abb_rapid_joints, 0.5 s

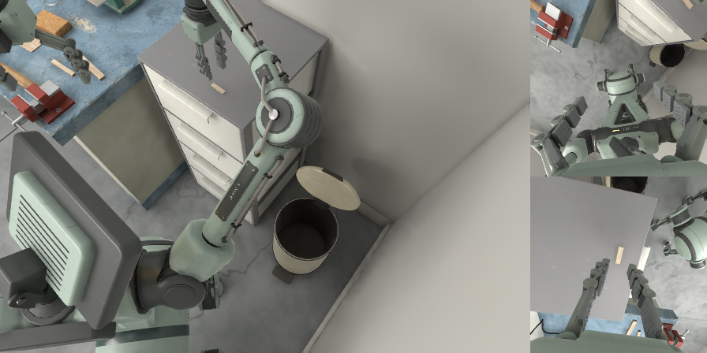R joints -37 140 46 79 128 -94 -18, 570 -301 965, 0 0 -100, -67 74 0, 36. L joints 156 7 -112 70 -26 105 -122, 407 -29 1139, 0 0 -100, 0 -100 0, 116. Torso joints 202. Camera -40 -358 1624, 41 -4 -91, -12 -99 -1
T_ROB_R: MoveAbsJ [-36.7,140.1,45.6,79.2,127.9,-93.7,-17.7], vmax, fine, tool0;
T_ROB_R: g_MoveTo 36.0;
T_ROB_L: MoveAbsJ [155.9,7.2,-112.5,69.8,-25.8,105.3,-121.9], vmax, fine, tool0;
T_ROB_L: g_MoveTo 116.0;
Set_torso [202.4];

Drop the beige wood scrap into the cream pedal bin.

T_ROB_R: MoveAbsJ [-37.7,138.8,44.9,82.2,126.8,-90.7,-17.1], vmax, fine, tool0;
